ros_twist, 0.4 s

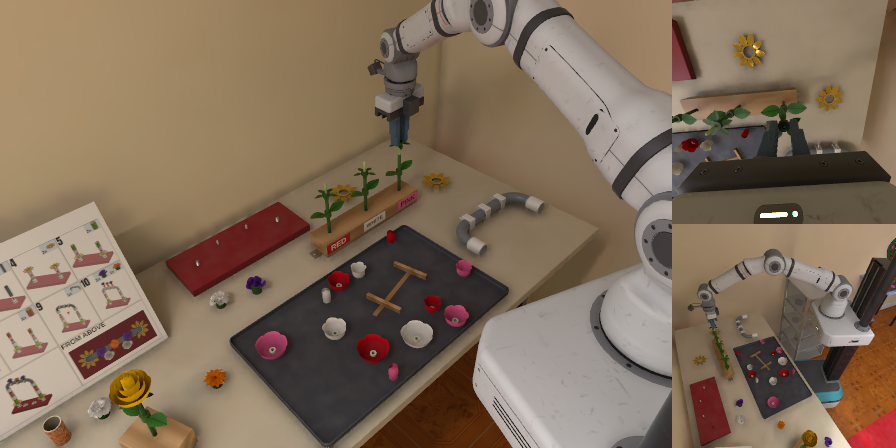R 775 5 908, 1 -1 -100, 34 -94 1, 16. Base. Camera -202 500 1553, 73 -24 -63, -36 -93 -6

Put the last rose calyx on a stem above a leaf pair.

twist: {linear: {x: -0.002, y: -0.001, z: -0.025}, angular: {x: 0.00, y: 0.00, z: 0.00}}
gripper: {position: 0.014}
cmd_vel: {linear: {x: 0.000, y: 0.000}, angular: {z: 0.000}}
